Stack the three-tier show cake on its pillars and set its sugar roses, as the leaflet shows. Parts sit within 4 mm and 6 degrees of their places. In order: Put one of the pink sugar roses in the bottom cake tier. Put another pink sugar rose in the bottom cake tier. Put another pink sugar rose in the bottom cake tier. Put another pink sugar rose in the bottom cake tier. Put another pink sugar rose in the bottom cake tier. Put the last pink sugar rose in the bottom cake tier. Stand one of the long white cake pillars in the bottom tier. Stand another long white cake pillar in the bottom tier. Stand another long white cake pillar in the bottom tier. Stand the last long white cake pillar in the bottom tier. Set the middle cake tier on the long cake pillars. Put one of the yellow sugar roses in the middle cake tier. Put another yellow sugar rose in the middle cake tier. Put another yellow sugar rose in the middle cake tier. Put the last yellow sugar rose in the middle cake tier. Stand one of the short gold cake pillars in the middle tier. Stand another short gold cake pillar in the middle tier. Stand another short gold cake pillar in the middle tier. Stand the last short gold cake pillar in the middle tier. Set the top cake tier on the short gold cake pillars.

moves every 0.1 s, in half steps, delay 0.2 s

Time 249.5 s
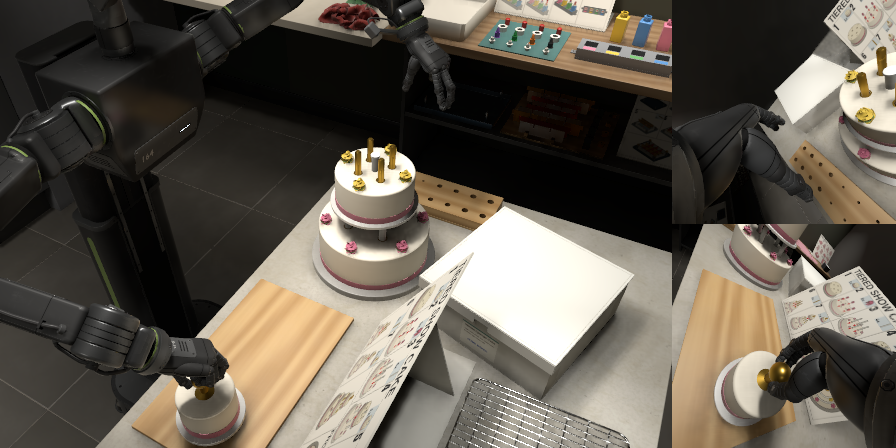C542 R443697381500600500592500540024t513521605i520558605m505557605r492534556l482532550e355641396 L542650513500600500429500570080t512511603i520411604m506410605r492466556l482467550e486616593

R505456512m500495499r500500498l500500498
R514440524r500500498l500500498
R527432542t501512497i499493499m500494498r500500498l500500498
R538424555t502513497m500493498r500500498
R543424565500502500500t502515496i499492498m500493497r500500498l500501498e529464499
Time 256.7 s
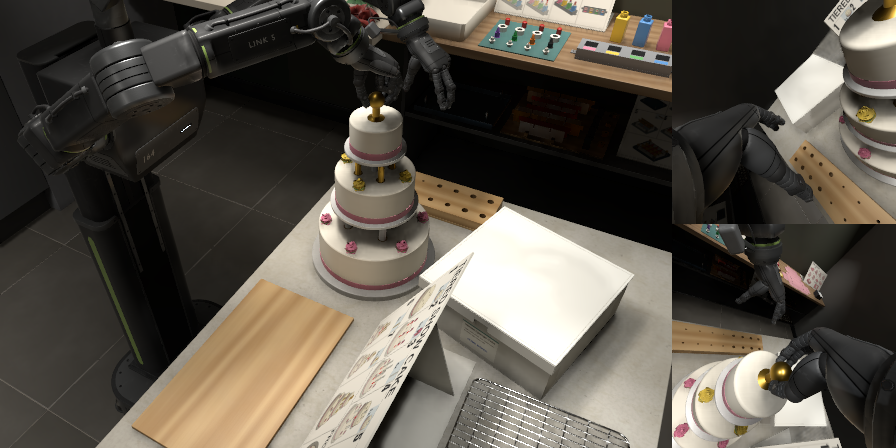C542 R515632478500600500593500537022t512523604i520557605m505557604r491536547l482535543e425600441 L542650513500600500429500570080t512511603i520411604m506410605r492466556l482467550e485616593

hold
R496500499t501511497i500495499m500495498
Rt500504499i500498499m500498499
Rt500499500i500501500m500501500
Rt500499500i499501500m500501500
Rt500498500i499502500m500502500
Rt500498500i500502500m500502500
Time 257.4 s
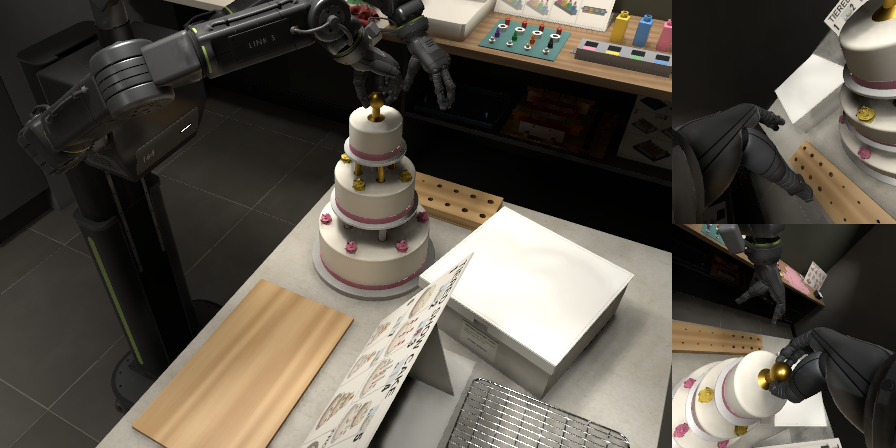C542 R515632479500600500593500537024t512521604i520558605m505559605r491536547l482535543e425600441 L542650513500600500429500570080t512511603i520411604m506410605r492466556l482467550e485616593

Rt500493500i500506500m500506500r500499501l500500501
Rt500491500i500508500m500508500l501498502
Ri500506500m500506500r500500504l500498504
Rt501496500r500499503l500499503
Rr500499506
Rl501500501
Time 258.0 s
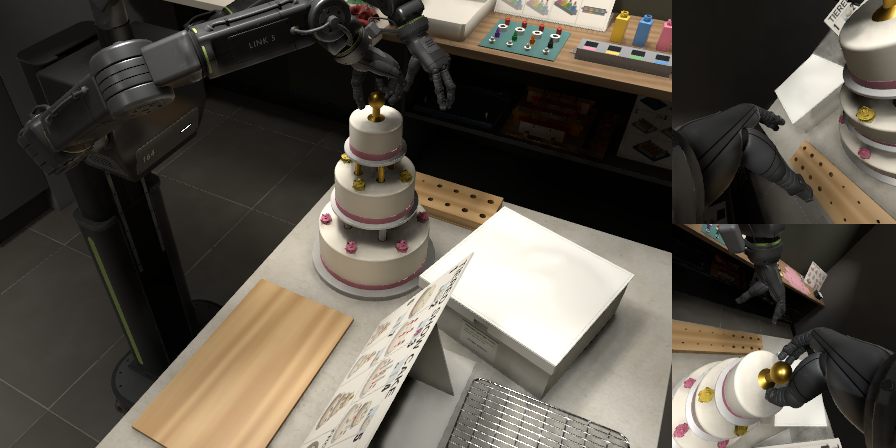C542 R515632479500600500593500537042t512512604i520567605m505567605r491535549l482533546e425600441 L542650513500600500429500570080t512511603i520411604m506410605r492466556l482467550e485616593

Rr500500504l501500501
Rr500500502l500500501
Rl500500501
Rl500500501
Rl500500501
Rl500500501
Rl501500501
Rl501500501
hold
R496490499t500494500i500506500m500506500l500500501
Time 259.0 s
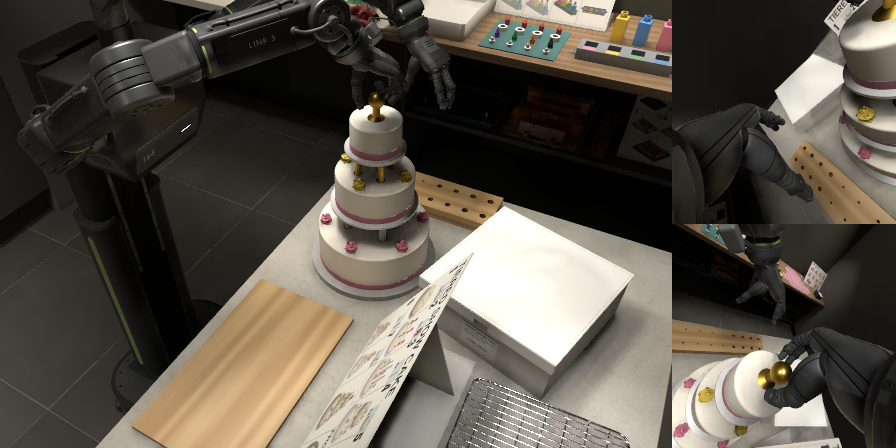C542 R515632478500600500593500537043t513511604i520567605m505567605r492534555l482533549e425600441 L542650513500600500429500570080t512511603i520411604m506410605r492466556l482467550e485616593

R496474499t500489500i500512500m500511500
R492454498t500484500i500516500m500516500
R488440497t500483499i500516499m500517500
R471438484e483478504
R446444470i500505499m500506500
R420458451
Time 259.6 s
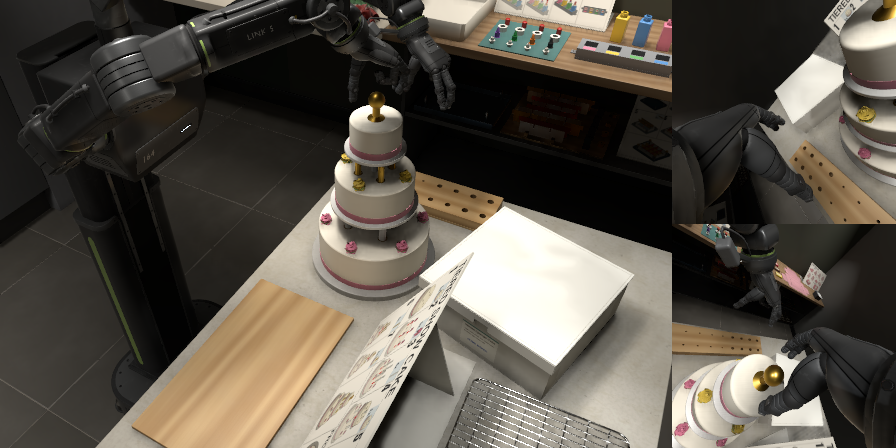C542 R514626478500600500593500537076t513495604i520584605m505584605r492534555l482533550e425599442 L542650513500600500429500570080t512511603i520411604m506410605r492466556l482467550e485616593

R400474440
R393488436e409482419
R394500436e408490423
R407506445
R424508456
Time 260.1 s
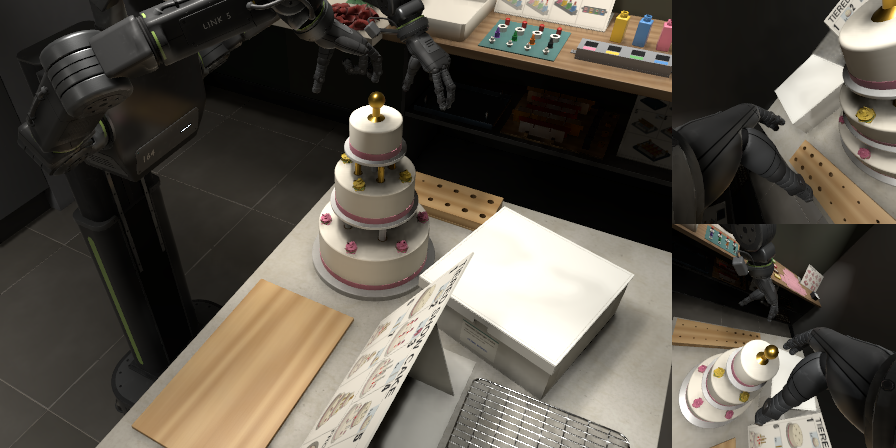C542 R499618469501600500593499537081t513490603i520589604m505590605r492534555l482533550e411593431 L542650513500600500429500570080t512511603i520411604m506410605r492466556l482467550e485616593

R448506470
hold
R487502495
hold
hold
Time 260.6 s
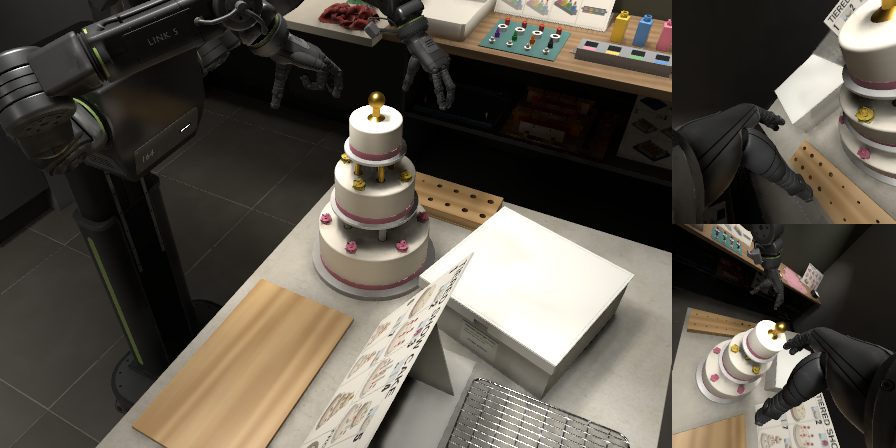C542 R485619461501600500593499537081t513490603i520589604m505590605r492534555l482533550e397593421 L542650513500600500429500570080t512511603i520411604m506410605r492466556l482467550e486616593

hold
hold
hold
hold
hold
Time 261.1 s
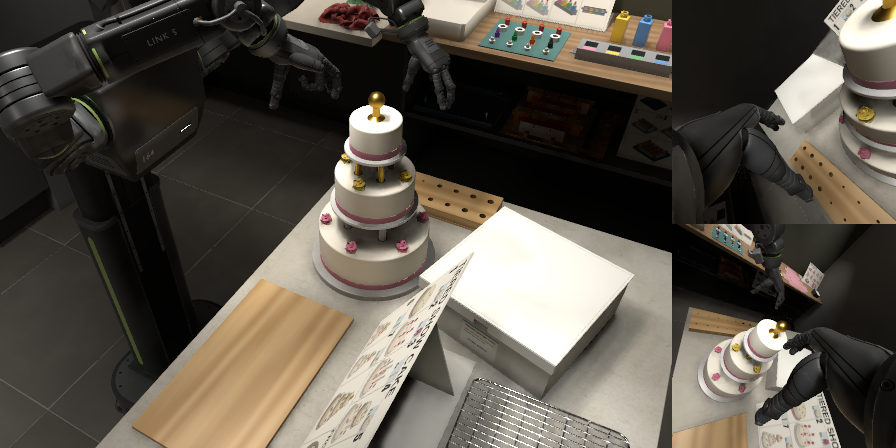C542 R485620461500600500593500537081t513490603i520589604m505590605r492534555l482533550e397593421 L542650513500600500429500570080t512511603i520411604m506410605r492466556l482467550e486616593

hold
hold
hold
hold
hold
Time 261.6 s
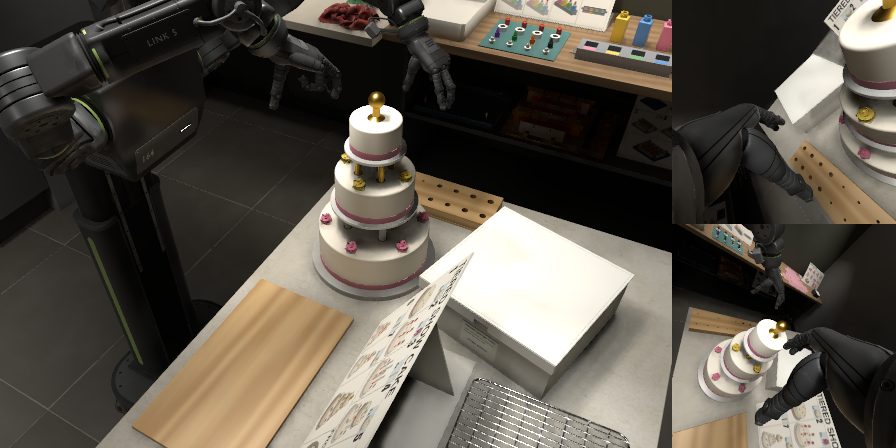C542 R485620461500600500593500537081t513490603i520589604m505590605r492534555l482533550e397593421 L542650513500600500429500570080t512511603i520411604m506410605r492466556l482467550e486616593

done
